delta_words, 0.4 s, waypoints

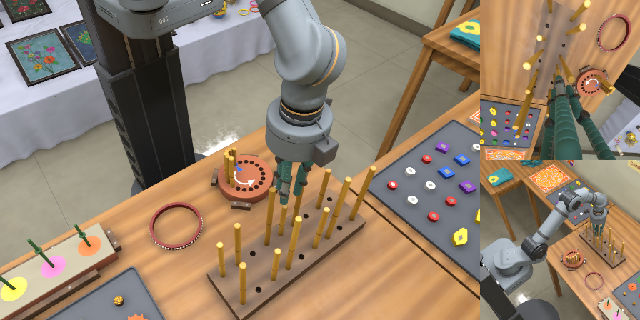R 88 554 405, 0 100 0, -99 0 -12, 24. Base. Camera 752, 0 75 66, 100 1 0

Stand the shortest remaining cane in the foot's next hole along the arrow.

R down 47 tipaway 0 B500499500
